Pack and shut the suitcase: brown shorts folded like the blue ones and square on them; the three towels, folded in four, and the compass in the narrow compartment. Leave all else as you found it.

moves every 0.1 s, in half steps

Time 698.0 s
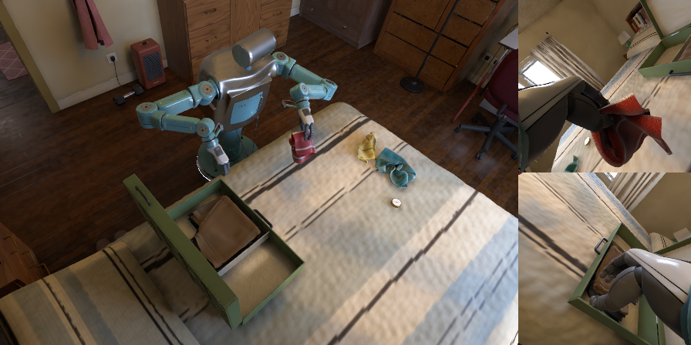C552 R477805489496600506563507423042t515518624i521575626m504575625e393762525 L577783524514591462469540586004t518465624i522446626m504446626e612777611

L530500532500496500500 B502488492
L532500534 B503487491
L534500536502496500500 B503486491
L534500534502496500500 B503486491
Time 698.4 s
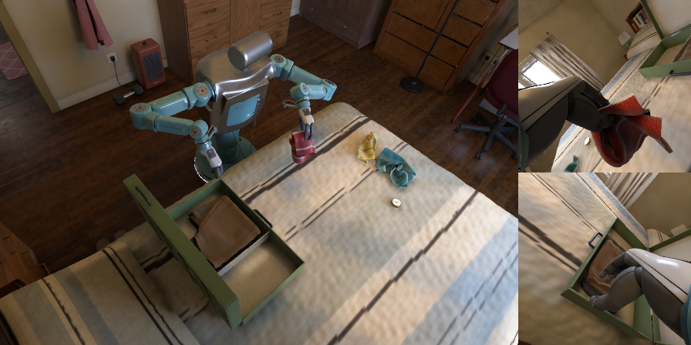C552 R470805484496600506561507421042t515518624i521575626m504575625e387762523 L578783524513591462469541586004t518465624i522446626m504446626e612778611

L534500536500496500500 B503486490
L536500540500496500500 B503485490
L536500540500496500500e519494555 B503484490
L538500540500496500500 B503484490
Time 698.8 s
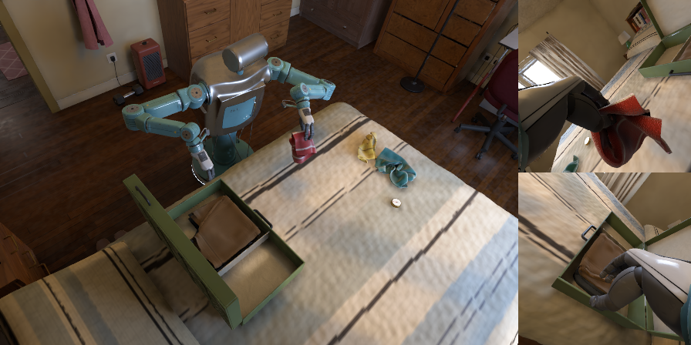C552 R460805479496600506558507419042t515518624i521575626m504575625e379762521 L578783524513591462469541586004t518465624i522446626m504446626e610778612

L540500542500494500500 B503484489
L540500542 B503484489
L540500542502496500500 B503484489
L542500542502494500500 B503483489
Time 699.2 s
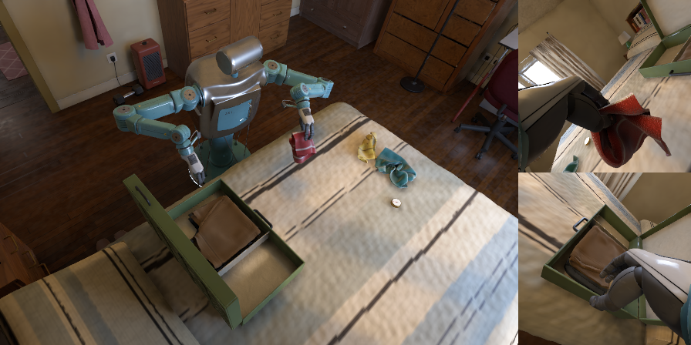C552 R450805474496600506556507417042t515518624i521575626m504575625e370762519 L578783524513591462469540586004t518465624i522446626m504446626e608777615

L540500544500494500500 B503483489
L540500544500496500500 B503483489
L542498544500496500500 B503483489
L542500544500496500500 B503483489
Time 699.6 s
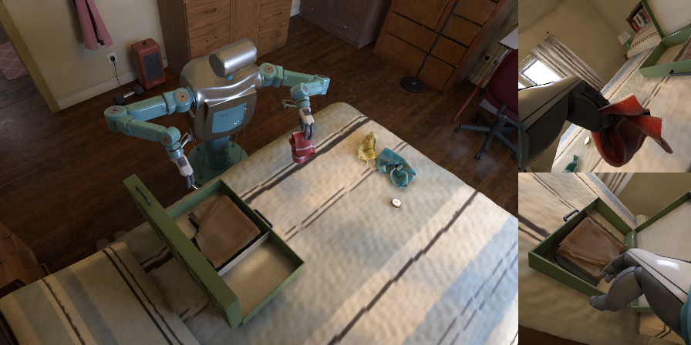C552 R439805470496600506553507415042t515518624i521575626m504575625e361762517 L578783524513591462469540586004t518465624i522446626m504446626e603776620

L540500542500496500500 B503484489
L540500542500496500500 B503484489
L540500542500494500500 B503484489
L538500542 B503484489
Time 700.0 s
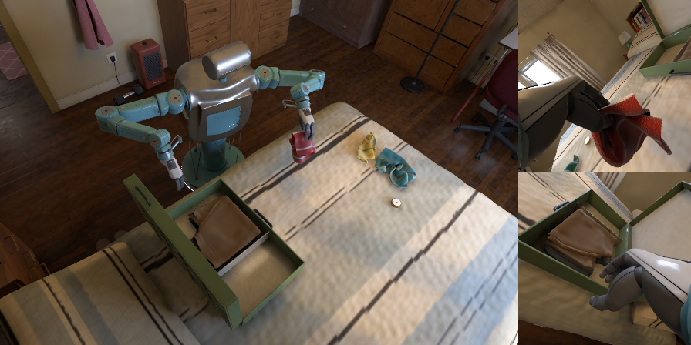C552 R428805466497600506550507414042t515518624i521575626m504575625e352762516 L578783524514591462469541586004t518465624i522446626m504446626e597771625

L538500542500496500500 B503484489
L538500540500496500500 B503484490
L536498538500496500500 B503485490
L536500538500496500500 B503485490
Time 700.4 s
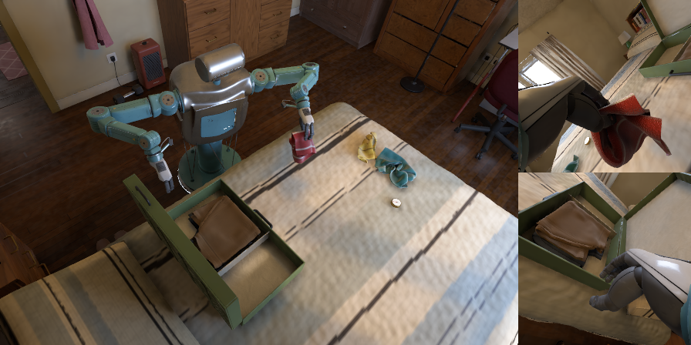C552 R418805462497600507547507412042t515518624i521575626m504575625e343762514 L578783524514591462469541586004t518465624i522446626m504446626e588765631

L536500538500496500500 B503486491
L532500536502496500500 B502487491
L532500534500496500500 B502487491
L530500532500496500500 B502487492
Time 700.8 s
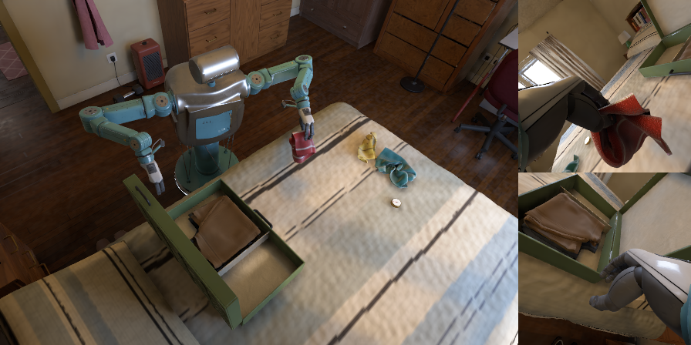C552 R410805460497600507545507411042t515518624i521575626m504575625e336762514 L578783524514591462469540586004t518465624i522446626m504446626e578758635

L527500529500496500500e476484537 B502488492
L527500527 B502489493
L527500527500498500500 B502490493
L525498525500496500500 B502491494
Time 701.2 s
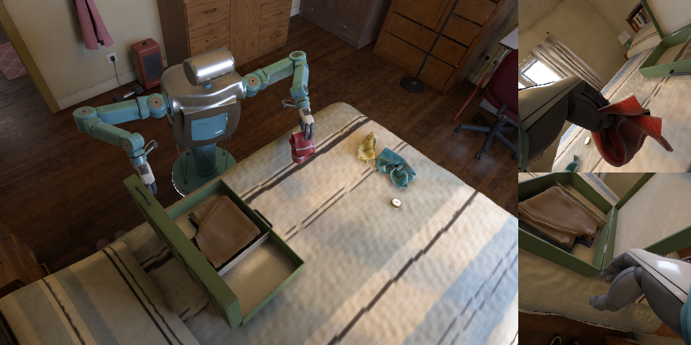C552 R403805458497600507543507410042t515518624i521575626m504575625e330762513 L578783524514591462469541586004t518465624i522446626m504446626e570754636

L521498523 B502491494
L519500521 B502492495
L517500517500498500500 B502493495
L515500517 B501494496
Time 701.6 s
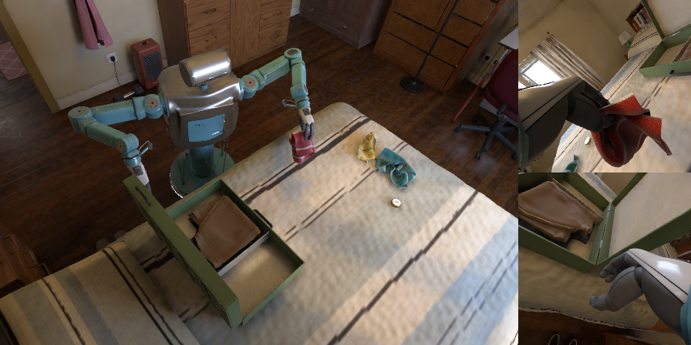C552 R397805456497600507541507409042t515518624i521575626m504575625e325762513 L578782524514591462469541586004t518465624i522446626m504446626e564751636

L513500515 B501495496
L511500513500498500500 B501495497
L510500508 B501496498
L506500506 B500497498
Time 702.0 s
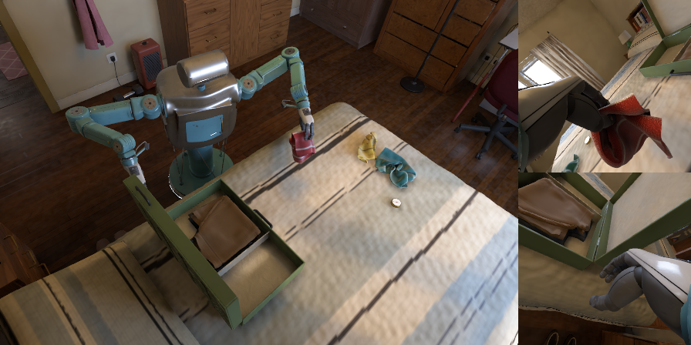C552 R393805455497600507540507409042t515518624i521575626m504575625e323762513 L578783524514591462469541586004t518465624i522446626m504446626e560750636

L504500504
L502500502
hold
hold
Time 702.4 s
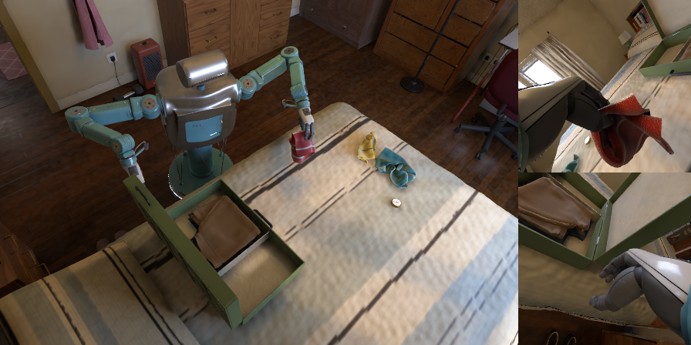C552 R393805455497600507540507409042t515518624i521575626m504575625e322762513 L578783524514591462469541586004t518465624i522446626m504446626e560749636

hold
hold
hold
hold
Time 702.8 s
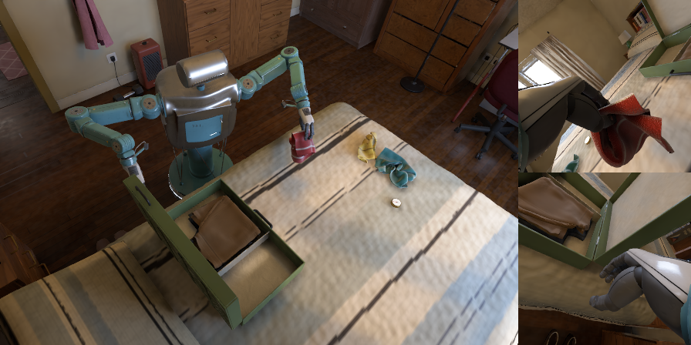C552 R393805455497600507540507409042t515518624i521575626m504575625e322762513 L578783524514591462469541586004t518465624i522446626m504446626e560749636

hold
hold
hold
hold
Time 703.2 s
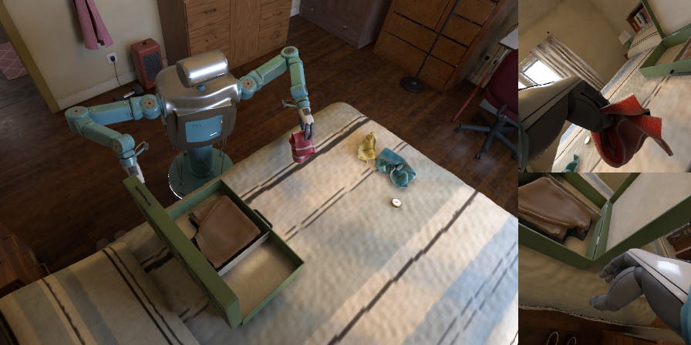C552 R393805455497600507540507409042t515518624i521575626m504575625e322762513 L578783524514591462469541586004t518465624i522446626m504446626e560749636

hold
hold
hold
hold
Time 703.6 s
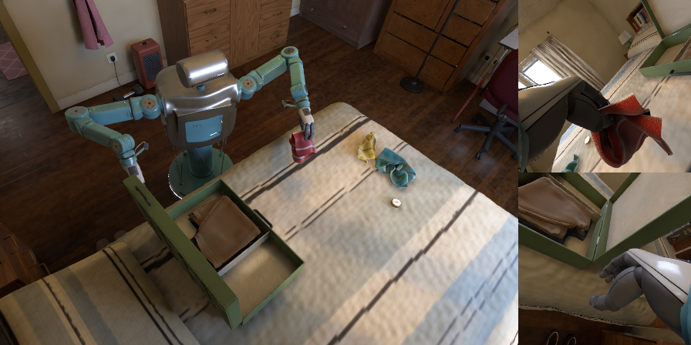C552 R393805455497600507540507409042t515518624i521575626m504575625e322762513 L578783524514591462469541586004t518465624i522446626m504446626e560749636

hold
hold
hold
hold
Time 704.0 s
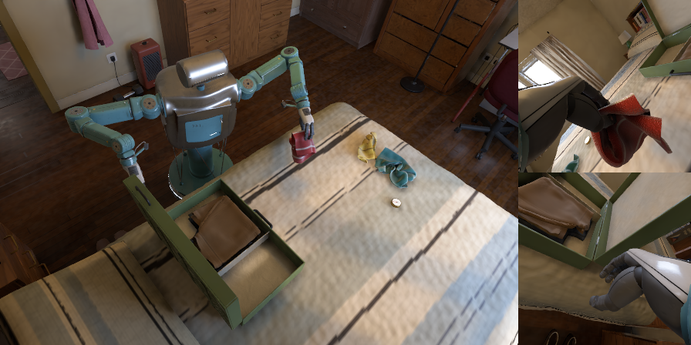C552 R393805455497600507540507409042t515518624i521575626m504575625e322762513 L578783524514591462469541586004t518465624i522446626m504446626e560749636

hold
hold
hold
hold
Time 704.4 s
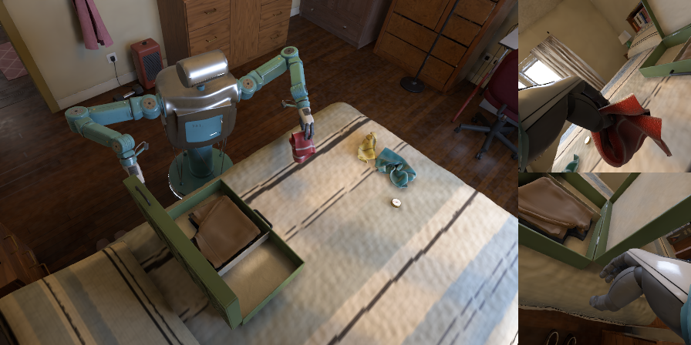C552 R393805455497600507540507409042t515518624i521575626m504575625e322762513 L578783524514591462469541586004t518465624i522446626m504446626e560749636

hold
hold
hold
B500499499
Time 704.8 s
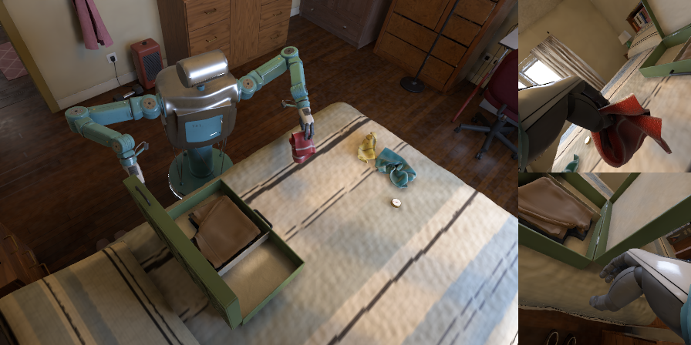C552 R393805455497600507540507409042t515518624i521575626m504575625e322762513 L578783524514591462469541586004t518465624i522446626m504446626e560749636

B503494490
B508484474
B512472457
B515464444
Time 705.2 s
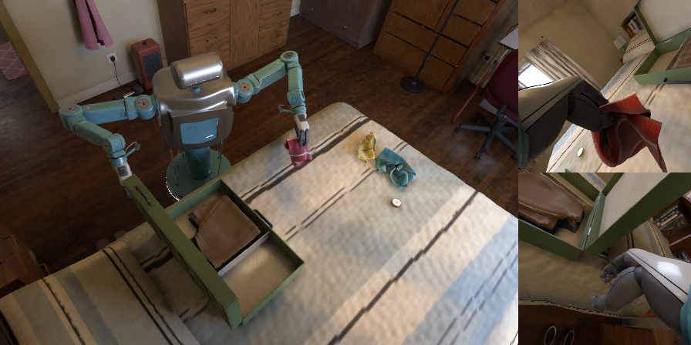C552 R382805454497600507535507407042t515518624i521575626m504575625e311762516 L571783514511591461473541587004t518465624i522446626m504446626e557749622

B516460438
B516461440
B514466448
B511475461
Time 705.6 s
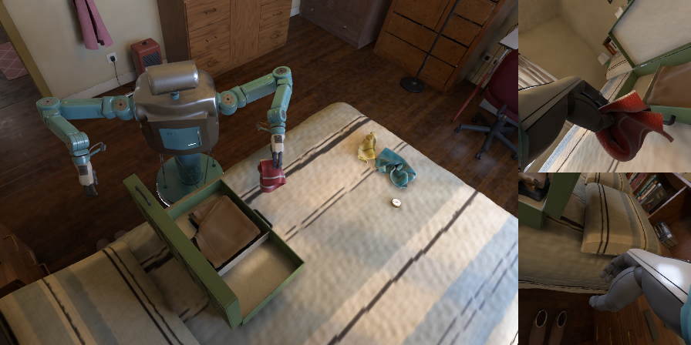C552 R339805453499600507516507402042t515518624i521575626m504575625e285762527 L535783474504591460491540591004t518465624i522446626m504446626e546749587

B506487478
B504495489
B508492483
B517483466
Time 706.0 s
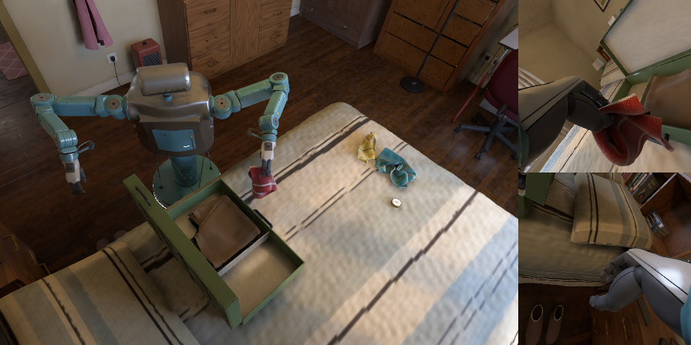C552 R328804455499600507510507401042t515518624i521575626m504575625e278762531 L525783464501591459496541591004t519465624i522446626m504447626e542749576

B525473450
B530468441
B531467439
B528470444
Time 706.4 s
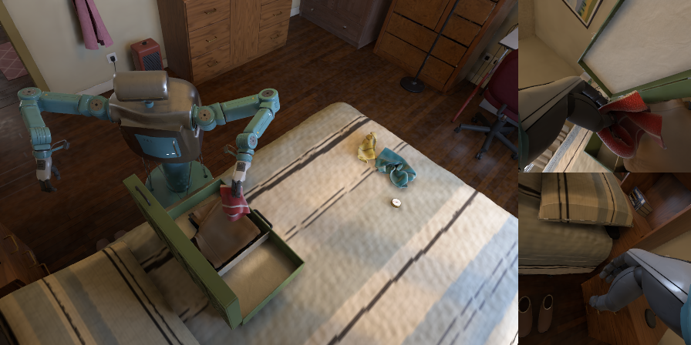C552 R295805458501600507493507400042t515518624i521575626m504575625e260762542 L492783434495591460512541591004t519465624i522446626m504447625e527749541

B522476456
B514485473
hold
hold
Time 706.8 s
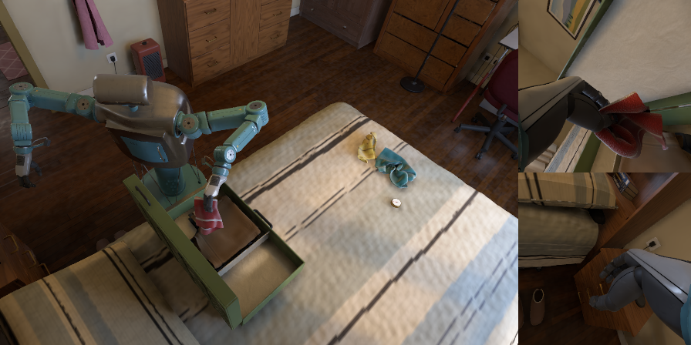C552 R278805462502600507484507402042t515518624i521575626m504575625e250762548 L471783420491592461520540589004t520465624i522446626m504447625e516749524

hold
hold
hold
hold
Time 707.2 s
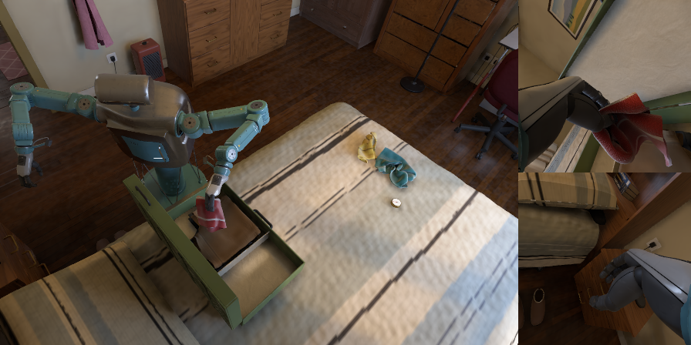C552 R279805462501600507484507402042t515518624i521575626m504575625e251762548 L472783420491591460520541589004t520465624i522446626m504447625e517749524

hold
hold
hold
hold
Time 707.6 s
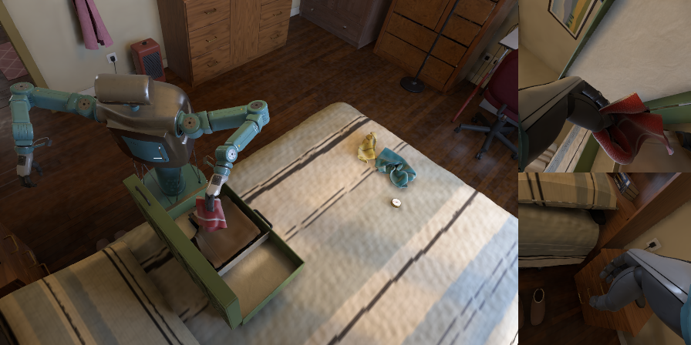C552 R279805462501600507484507402042t515518624i521575626m504575625e250762548 L472783420491591460520541589004t520465624i522446626m504447625e517749524

hold
hold
hold
L502500500
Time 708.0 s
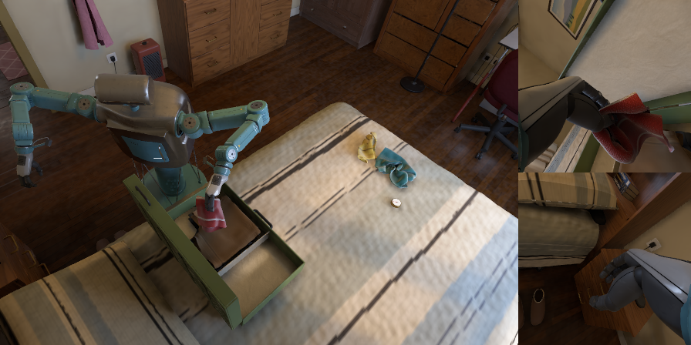C552 R279805462501600507484507402042t515518624i521575626m504575625e250762548 L472783420491591460520541589004t520465624i522446626m504447625e517749524

L512500495500502498500
L525500489
L537498482498504496500
L547498478498506494500
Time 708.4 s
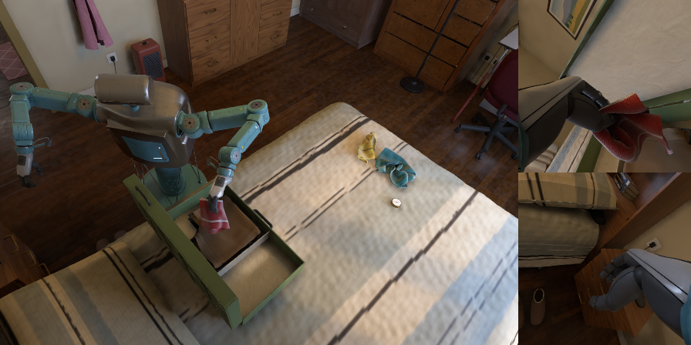C552 R279805462501600507484507401042t515518624i521575626m504575625e250762548 L477782418492591460522541589004t520465624i522446626m504447625e517749524

L553500477498506494500
L553500477498506494500
L551498477498506494500
L551498477498506494500
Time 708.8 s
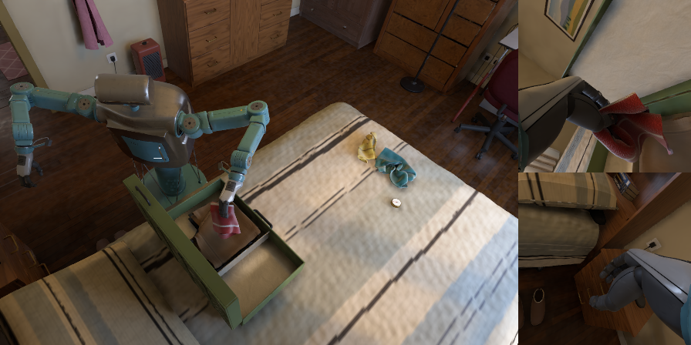C552 R279805462501600507484507401042t515518624i521575626m504575625e250762548 L488782413494591460528540587004t520465624i522446626m504447625e517750523

L553498477498506494500
L553500477498506492500
L551498477498506492500
L551500477498506494500
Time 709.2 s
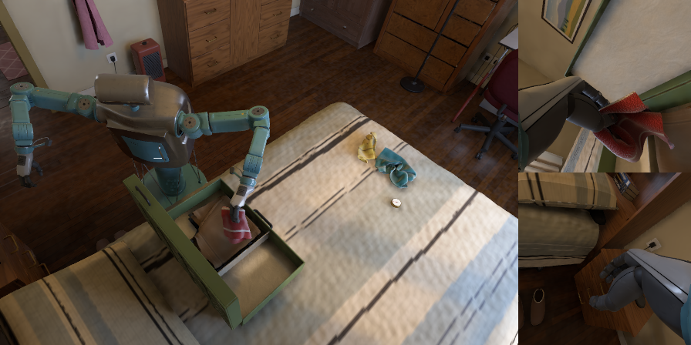C552 R279805462501600507484507402042t515518624i521575626m504575625e250762548 L499782408496591459534540585004t520465624i522446626m504447625e518754519

L553498477498506494500
L553498477498506492500
L551498477498506492500
L551500477498506494500
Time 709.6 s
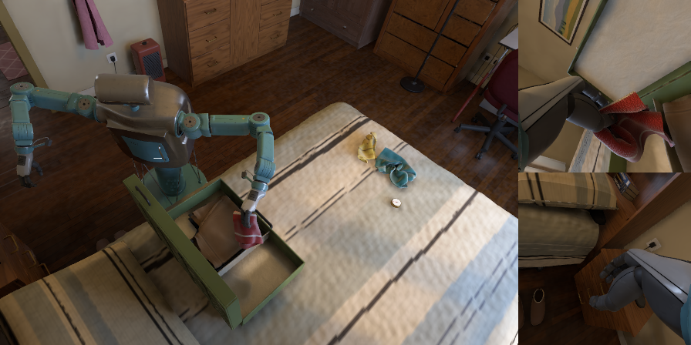C552 R279805462501600507484507402042t515518624i521575626m504575625e250762548 L510782403499591458539539583003t520465624i522446626m504447625e519758513

L553498477498506494500
L553498475498504494500
L553498475498504492500
L551500477498506492500
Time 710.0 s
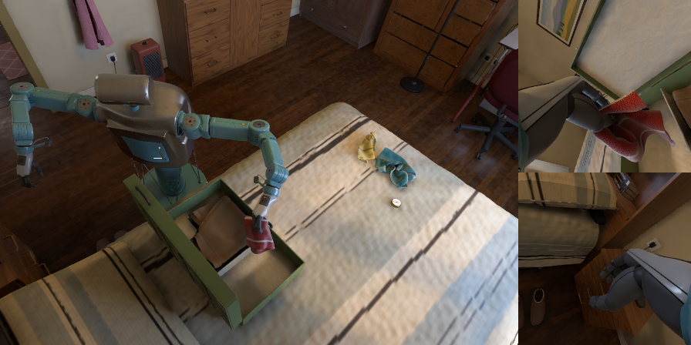C552 R279805462501600507484507402042t515518624i521575626m504575625e250762548 L521781398501590457544538581003t521465624i522446626m504447625e518761504

L541500482
L531500487498504496500
L516498493
hold
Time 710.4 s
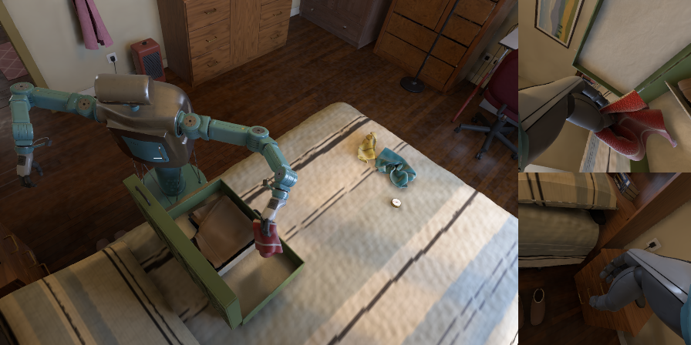C552 R279805462501600507484507402042t515518624i521575626m504575625e250762548 L528781395502590456548538579003t521465624i522446626m504447625e517763498

hold
hold
hold
L502500500
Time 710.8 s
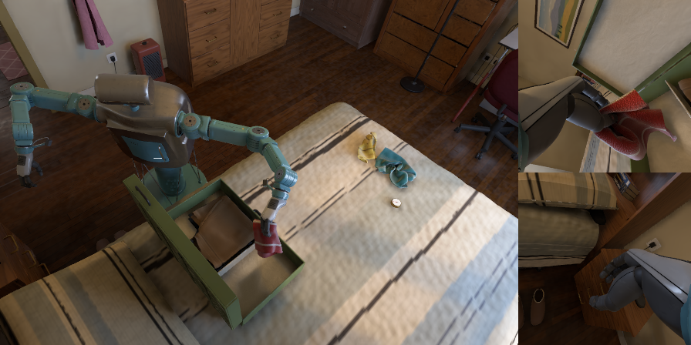C552 R279805462501600507484507402042t515518624i521575626m504575625e250762548 L528781395502590456548538579003t521465624i522446626m504447625e517763498

hold
hold
hold
hold
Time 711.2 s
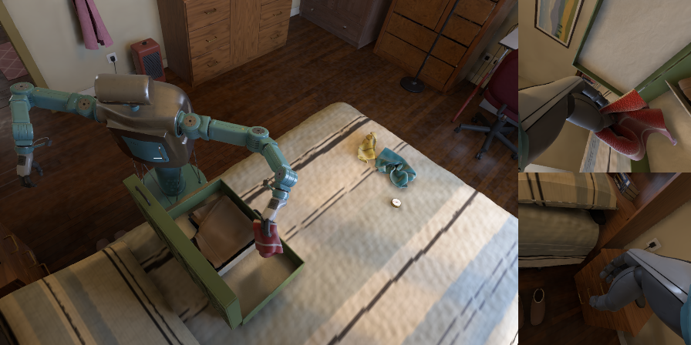C552 R279805462501600507484507402042t515518624i521575626m504575625e250762548 L529781395502590456548537579003t521465624i522446626m504447625e517763498

hold
hold
hold
hold
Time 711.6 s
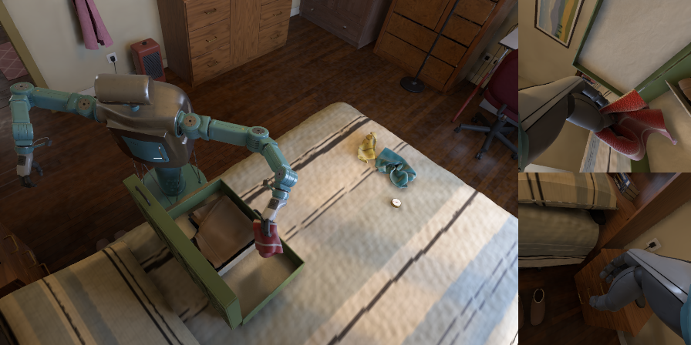C552 R279805462501600507484507402042t515518624i521575626m504575625e250762548 L529781395502590456548538579003t521465624i522446626m504447625e517763498

hold
hold
hold
hold
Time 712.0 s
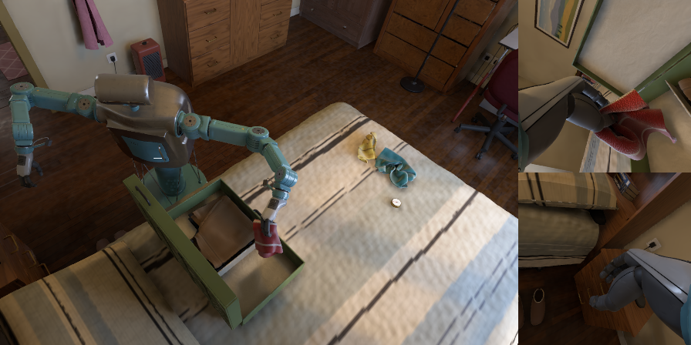C552 R279805462501600507484507402042t515518624i521575626m504575625e250762548 L529781395502590456548537579003t521465624i522446626m504447625e517763498

hold
hold
R500506500 L500506500
R500520498e500510498 L500520498502500500500e500514498
R500538498502500500500e500516498 L500538498e498526496
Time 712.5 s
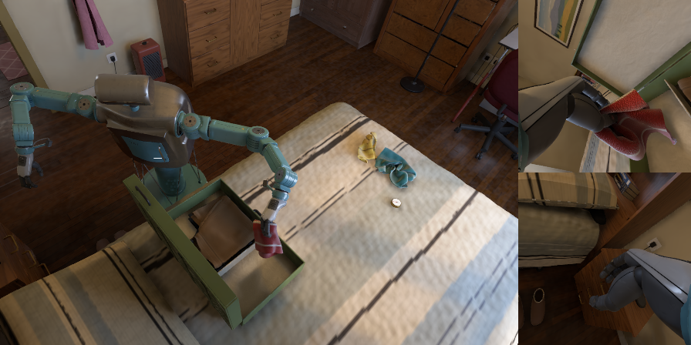C552 R279807462501600507484507402042t515518624i521575626m504575625e250763548 L529783395502590457548537580003t521465624i522446626m504447625e517764498

R500552496e502516498 L500552496e500528502
R500542498e502512502 L500544498e500522504
R500534500e504510502 L500536502e500522502
R500542500e506510502 L500542500e498528502
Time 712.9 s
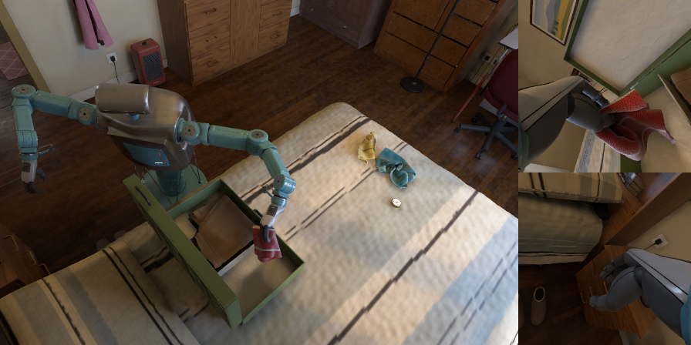C552 R279816461501600508484508402042t515518624i521575626m504575625e251766548 L529793394502590457548537580003t521465624i522446626m504447625e517770498

R500548500e508508502 L500546498e498532500
R500544500e510506502 L500542500e498532500
R500540502e512504503 L500540502e498534502
R500540502e514500503 L500540502e498534502
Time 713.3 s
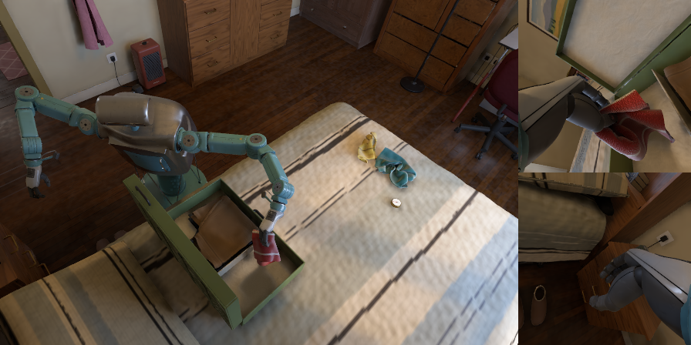C552 R279826461501600508484508402042t515518624i521575626m504575625e253767548 L528803394502590457548537580003t521465624i522446626m504447625e517776498

R500536502e516496503 L502536504e498534502
R500526502e520494505 L500524504e498532502
R500510502498500500500e518488507 L500508504e498522502
Re510490504
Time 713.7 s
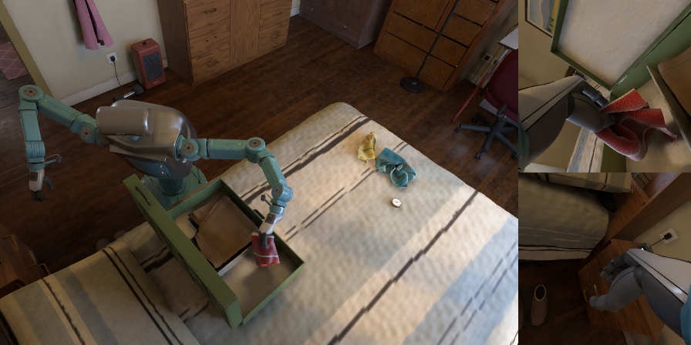C552 R279832462501600508484508402042t515518624i521575626m504575625e257766549 L528808394502590457548537580003t521465624i522446626m504447625e516783499

hold
hold
hold
R500500500 L500502500498500500500
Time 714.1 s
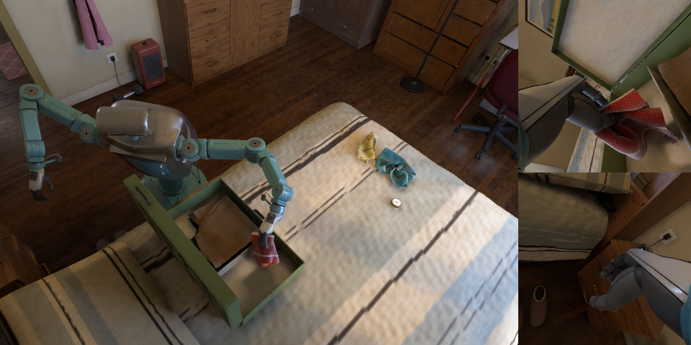C552 R279831462501600507484507401042t515518624i521575626m504575625e257765549 L529808395502590457548537580003t521465624i522446626m504447625e516783499

L500500500
hold
hold
hold
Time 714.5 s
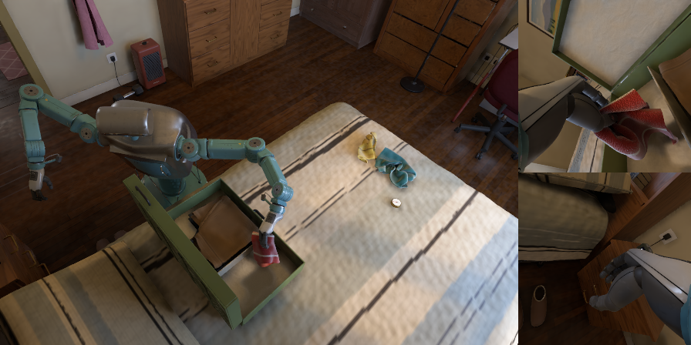C552 R279831462501600507484507401042t515518624i521575626m504575625e257765549 L529807395502590456548538579003t521465624i522446626m504447625e516783499

hold
hold
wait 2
L506502498502504500500
L514506499502510498500
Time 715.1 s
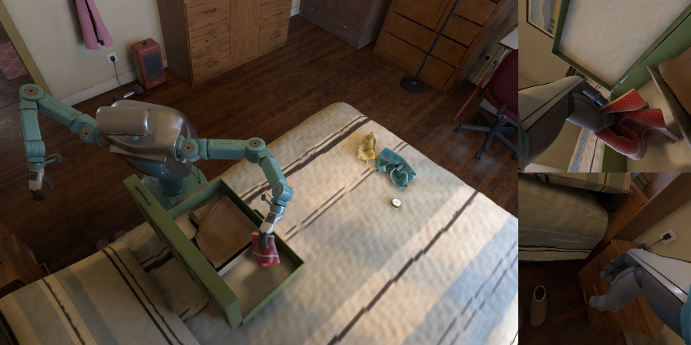C552 R279831462501600507484507401042t515518624i521575626m504575625e257766549 L529808395502590457548537579003t521465624i522446626m504447625e516783498

L522508497502514498500
L526508495502516496500
L528508493504516496500
L528508495504518496500
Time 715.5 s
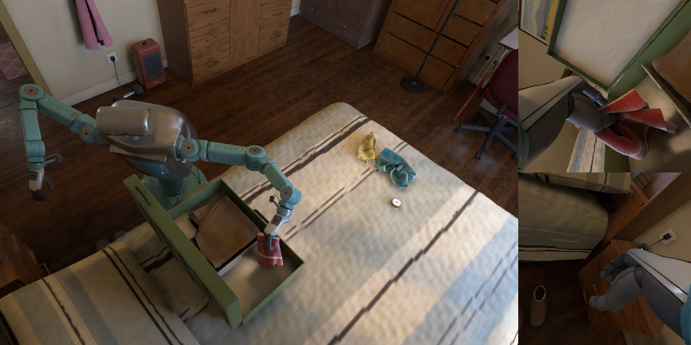C552 R279831462501600507484507401042t515518624i521575626m504575625e257766549 L534809394499591458558535574003t521465624i522446626m504448625e516788489

L530510495504518496500
L526514495504516496500
L508518490506512496500
L495520486504508494500
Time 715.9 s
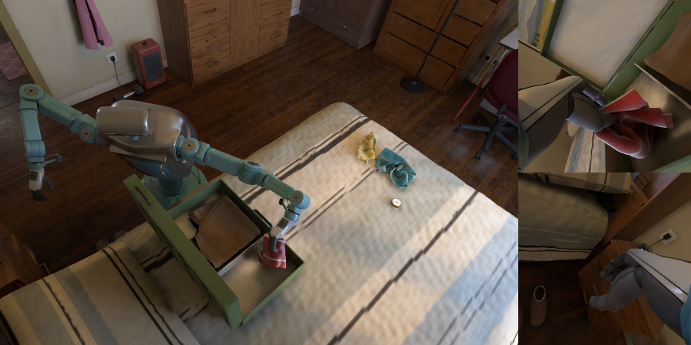C552 R279831462501600507484507401042t515518624i521575626m504575625e257766549 L539812393496592461567532568003t521465624i522446626m504448625e510792472

L487524483504504492500
L485528483504502492500
L483526481504502492500
L483526481504502492500
